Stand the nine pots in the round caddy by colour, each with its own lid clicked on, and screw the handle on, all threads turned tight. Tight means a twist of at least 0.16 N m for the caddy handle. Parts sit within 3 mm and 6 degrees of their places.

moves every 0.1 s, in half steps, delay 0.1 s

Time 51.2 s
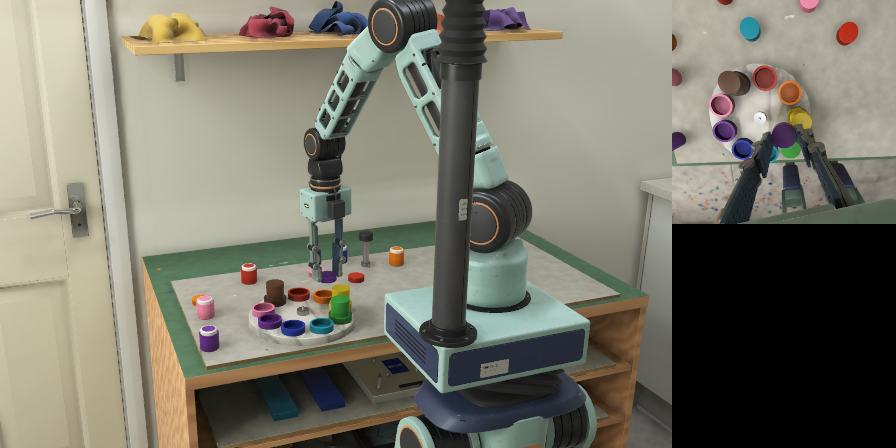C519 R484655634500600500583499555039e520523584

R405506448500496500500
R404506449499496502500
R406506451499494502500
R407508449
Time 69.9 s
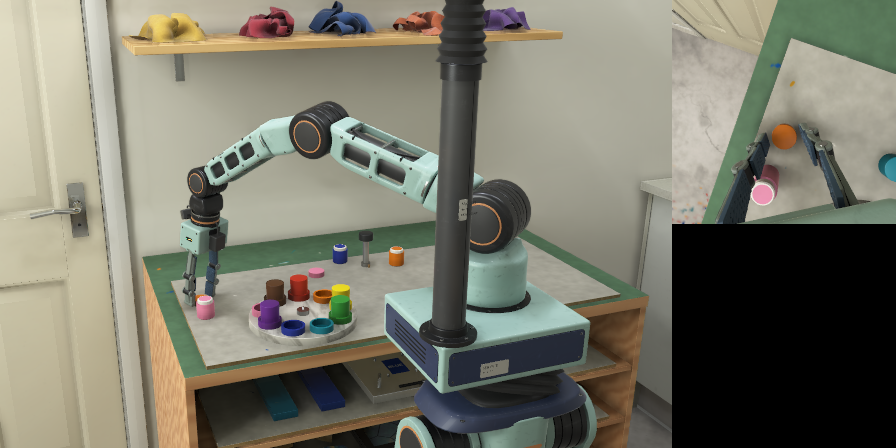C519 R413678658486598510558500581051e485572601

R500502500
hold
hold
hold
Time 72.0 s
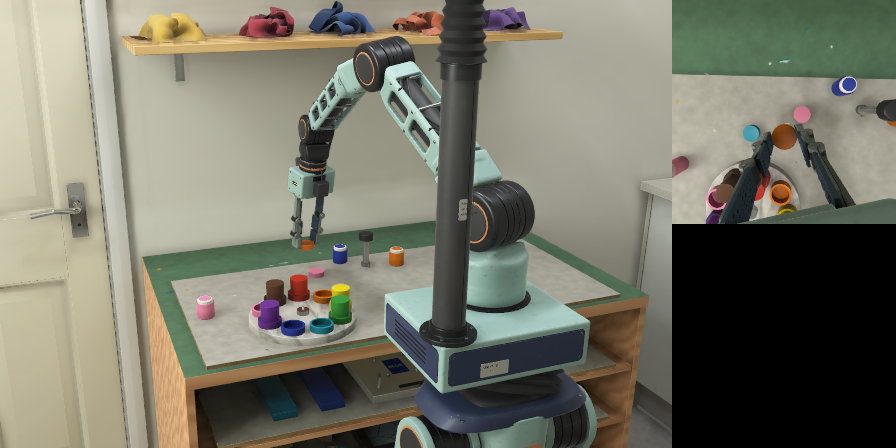C519 R477655690489598514581501559039e515543610

R594488549501514498500
R597490549500514500500
R597490549500514500500
R595492548500514500500
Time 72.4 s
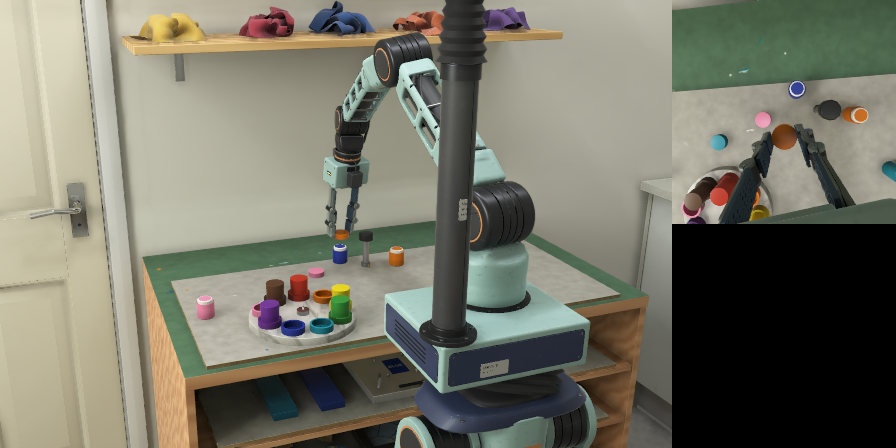C519 R498652701491598515587500550039e524542615

R594496549501514498500
R596500551501514498500
R595504548500514500500
R587510545500514500500
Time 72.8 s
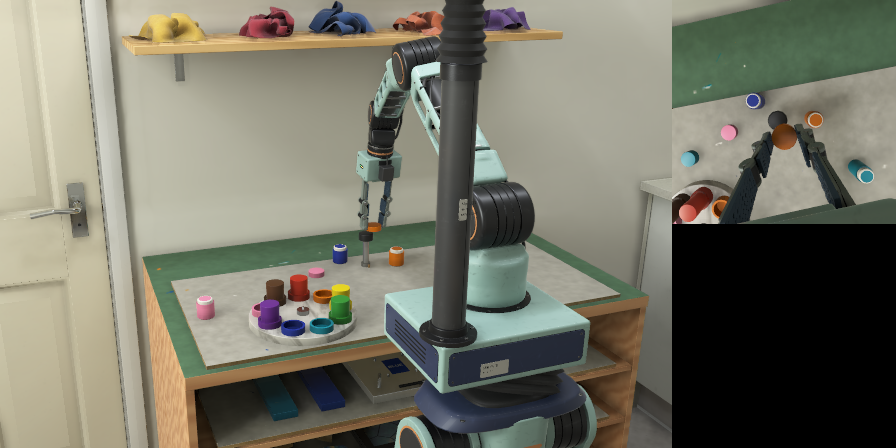C519 R519651712493599516592500540039e532544621

R568530535501510498500
R545548523503506499500
R521552511503504499500
R508544503
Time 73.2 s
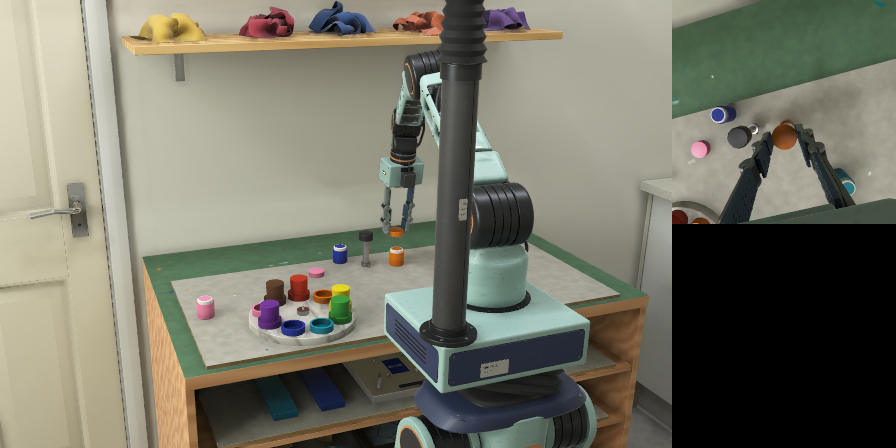C519 R533660718494598517594500534039e539552628

R500524500500500500500e493514507
hold
hold
hold
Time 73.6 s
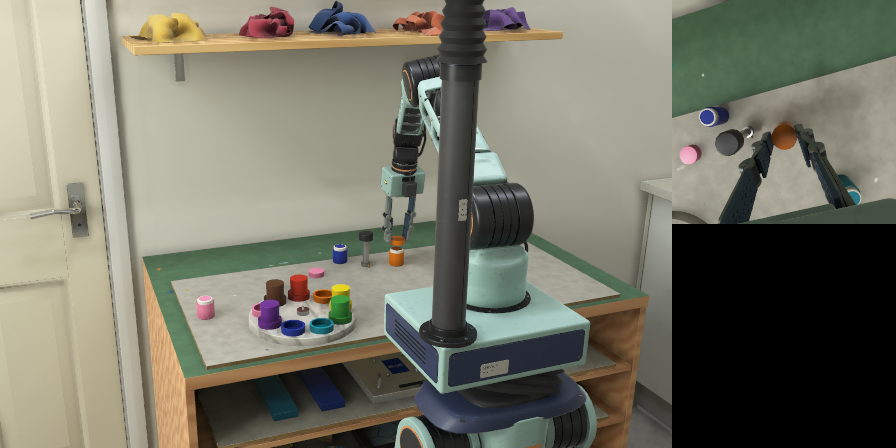C519 R533663718494598517594500534039e538553629

R499512497
R499522497
R499524497
R498520499
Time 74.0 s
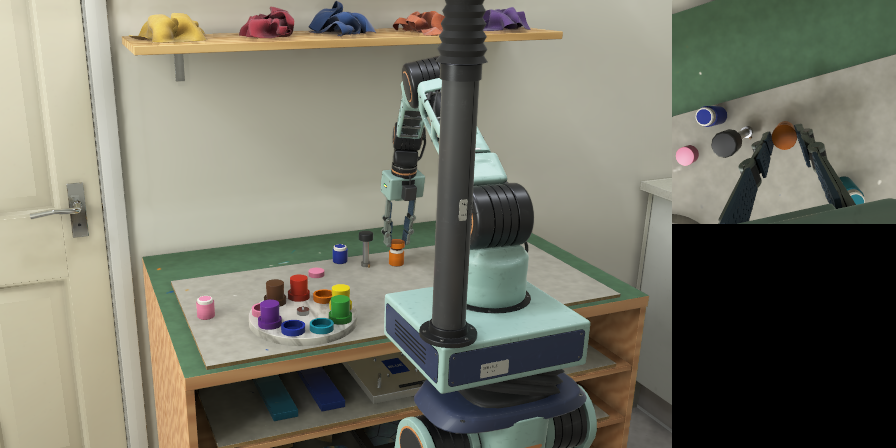C519 R533666718494598517594500534039e538554630

R500522500
R500526500
R501530498
R501540498500500500500
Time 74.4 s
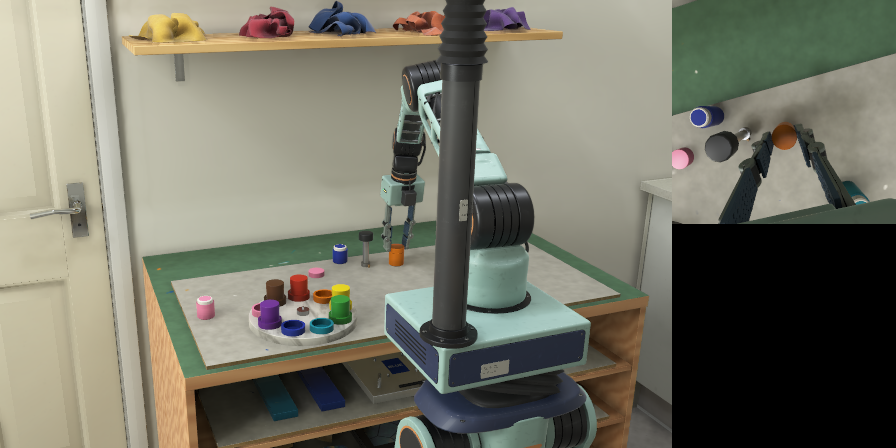C519 R533669718494598517594500534039e538556631

R501542498
hold
hold
hold
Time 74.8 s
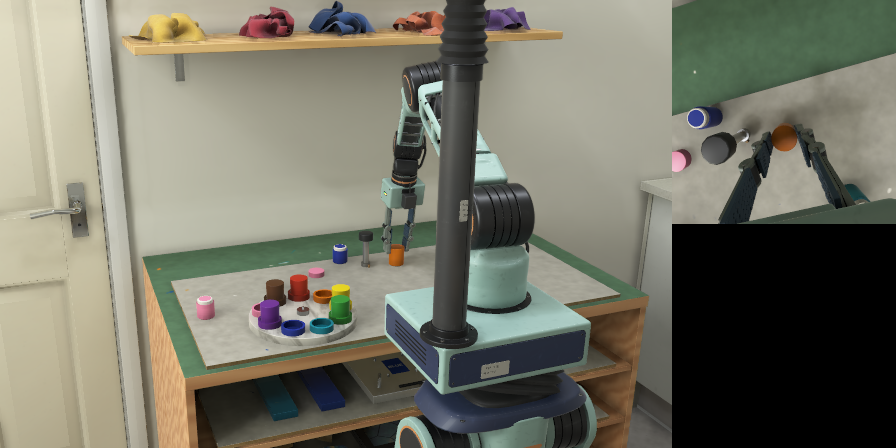C519 R533670718494598519594500534039e538556631

R501508498
R499484497
R495448490
R487416483500498500500
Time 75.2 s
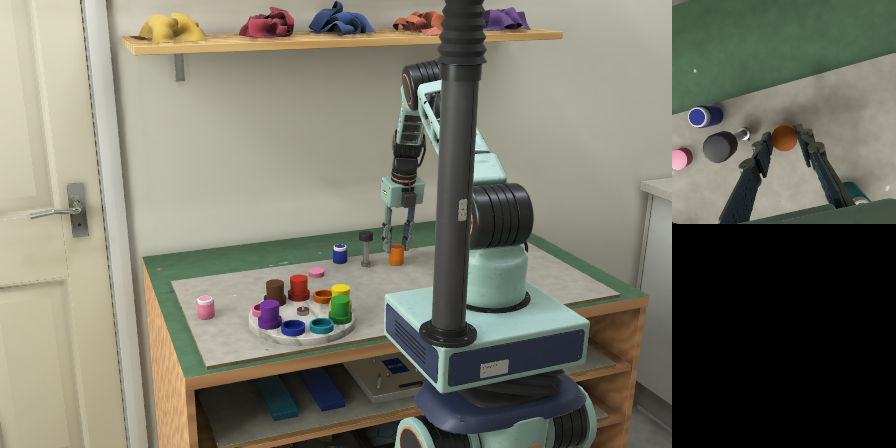C519 R532668718494598517594500534039e538555630

R474420462500496500500
R460440444500494500500
R447456429500492500500
R439464420500490500500
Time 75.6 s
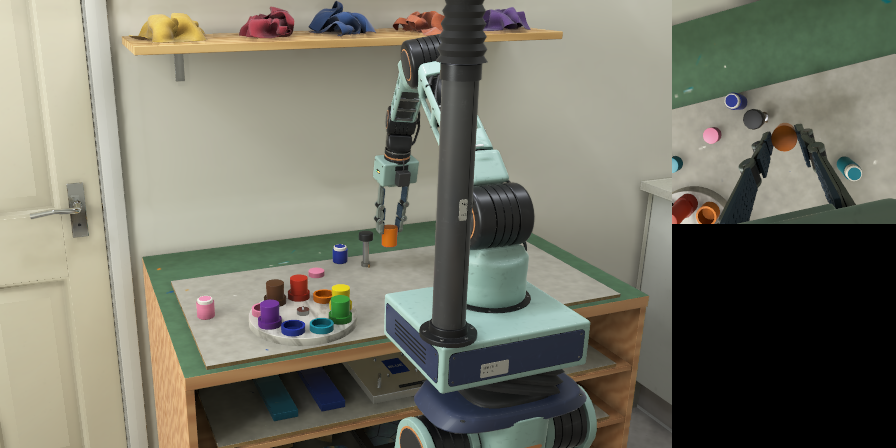C519 R526653708493598518593500537039e536543621

R440474415497490501500
R440482415497490501500
R438490414498490499500
R436496413500490500500
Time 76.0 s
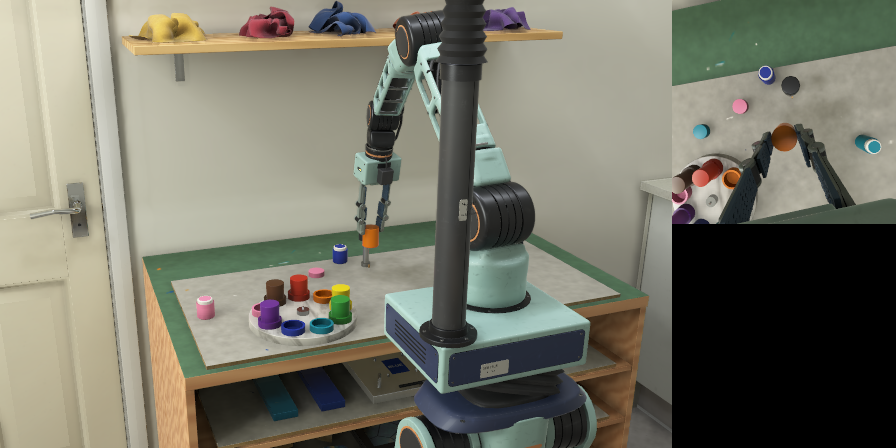C519 R512648690492598517590500544039e533531608

R436504413500490500500
R440512415499490502500
R438520414497490501500
R440526418498490499500e472492466
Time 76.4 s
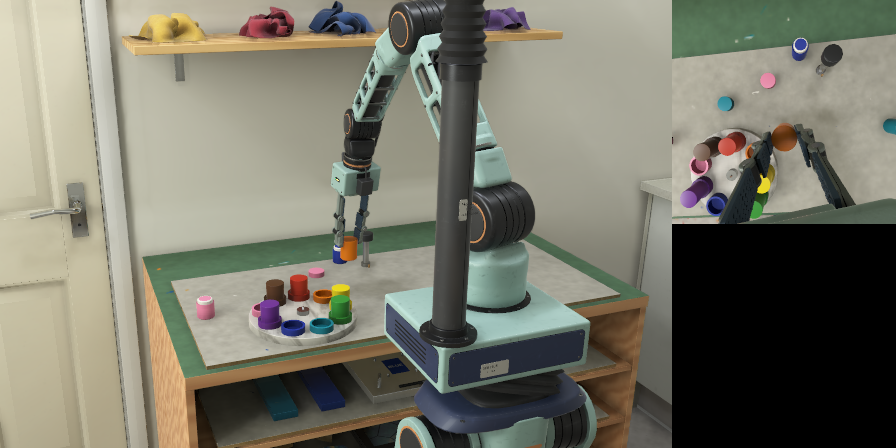C519 R498649671490598517586500551039e529525596

R445534423500492500500e468498473
R451538431500492500500
R467536451
R480530471499496502500
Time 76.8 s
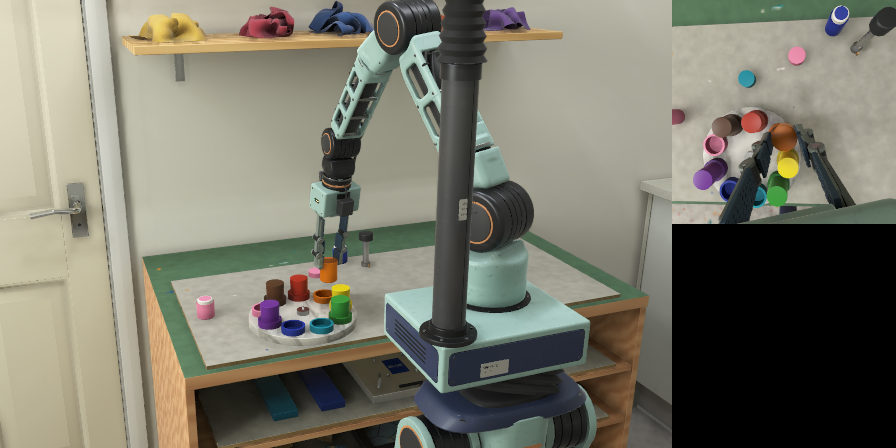C519 R486657655490598516583499556039e523524590

R491516487499498502500
R497504498
hold
hold
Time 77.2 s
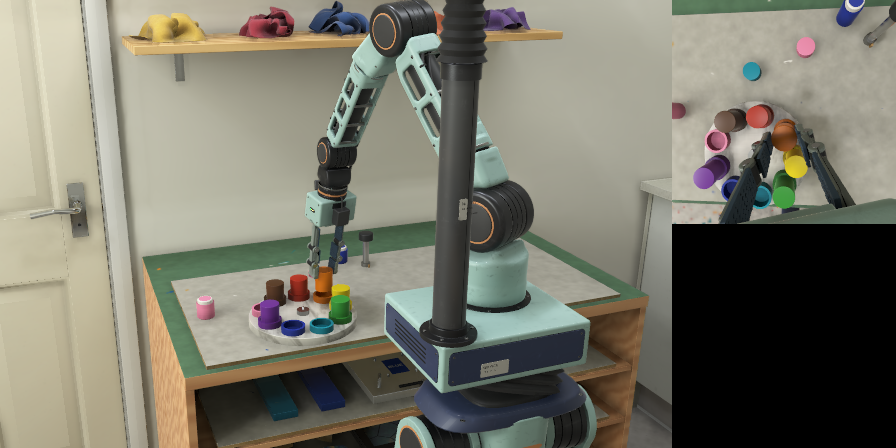C519 R485660652489598516582500557039e521525591

R502506501
R504514500502500501500
R503516499
R500516500
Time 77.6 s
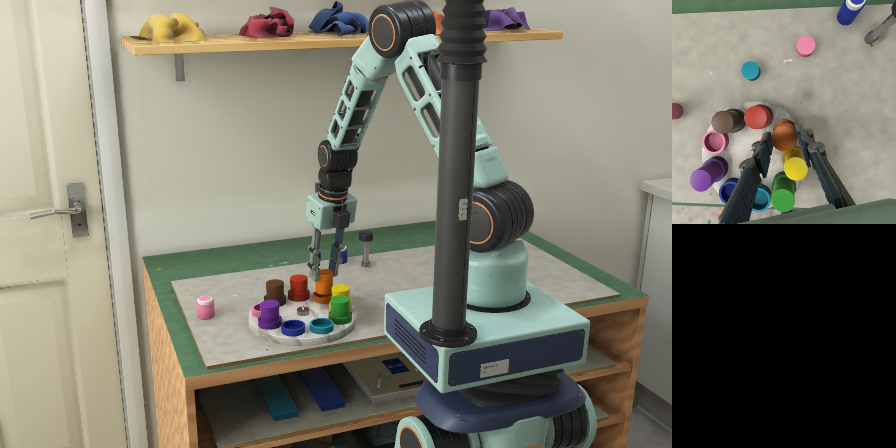C519 R485662652488598517582500557039e521526591

R500520500
R502522501
R503514499
R500504500
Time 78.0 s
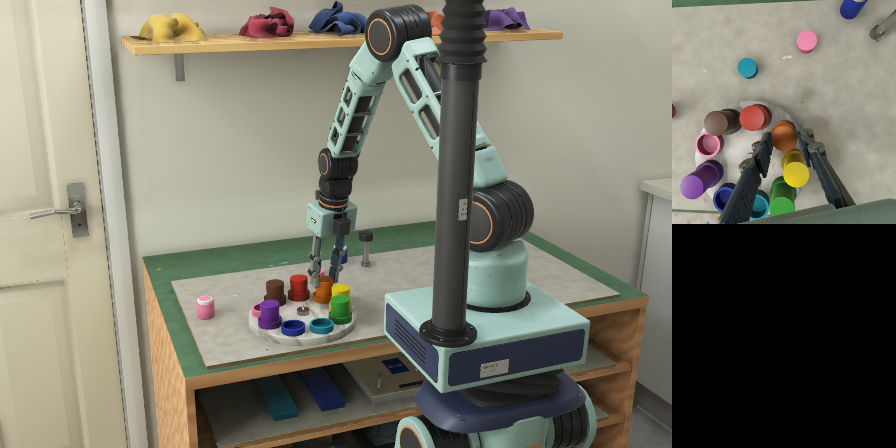C519 R485666652488598517582500557039e519528594

hold
hold
R500502500500500500510
R500502500500500500508
hold
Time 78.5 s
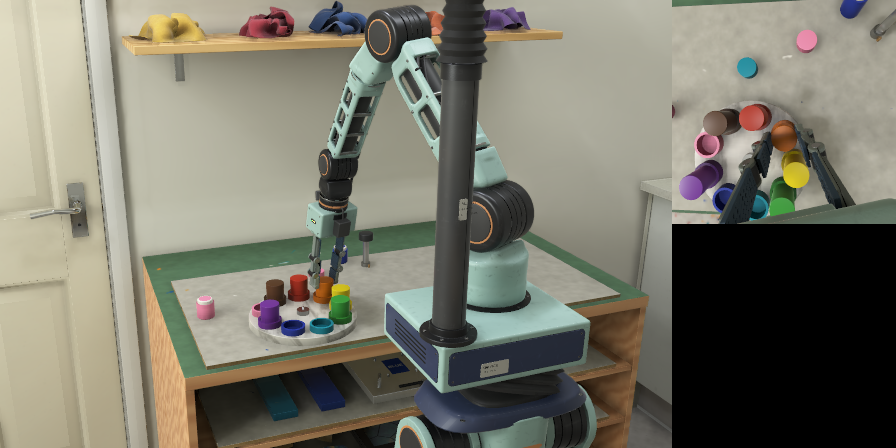C519 R485666652488598517582500557041e519528594

hold
R500488500
R500466500
R497452508
